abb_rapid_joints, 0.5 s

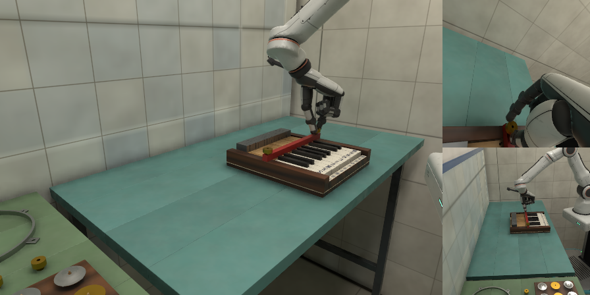R joints 16 25 105 -61 91 113, 468 -259 95, -2 -4 -100, -76 -65 4, 2, tips 9 48 177, 34 81 178, 10 63 98, -14 59 89, -30 58 80. Torso joints 486. Base. Camera 346 758 350, 39 -86 -31, -91 -41 -1
MoveAbsJ [16.3,24.6,105.4,-60.6,91.1,112.7], vmax, fine, tool0;
g_MoveTo 2.4;
Set_thumb [8.8,48.3,177.1];
Set_index [33.8,80.5,178.4];
Set_middle [9.5,63.4,98.2];
Set_ring [-13.8,59.2,88.7];
Set_little [-30.2,57.6,80.2];
Set_torso [486.0];
Set_base [0.0,0.0,0.0];

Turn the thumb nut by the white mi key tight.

g_MoveTo 0.0;
Set_thumb [26.9,62.0,172.0];
Set_index [24.4,68.1,173.2];
Set_middle [9.5,63.3,97.6];
Set_ring [-13.8,59.2,88.8];
Set_little [-29.8,57.6,80.3];
Set_base [-0.1,0.0,0.0];
